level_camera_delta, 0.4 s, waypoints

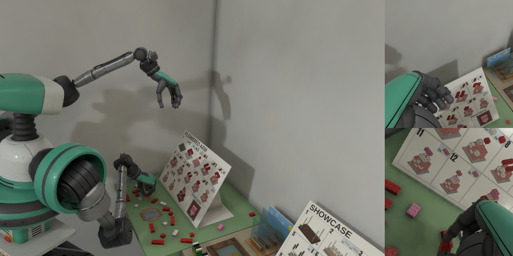R -182 835 1202, 0 100 2, 92 -1 39, 3, tips 15 33 124, 16 59 125, 6 44 66, -9 41 58, -21 40 53. L -79 379 1147, 5 94 -35, -91 -10 -40, 45, tips 15 -17 124, 21 -77 125, 4 -77 125, -13 -77 122, -28 -80 109. Base. Camera 878, 1 38 92, 100 -3 0

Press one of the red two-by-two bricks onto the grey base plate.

R521505423500492500497t502512496i502489496m500501496r499501498l500501498 L500500499500500500501t500500500i500500500m500500500l500500500 B500500500
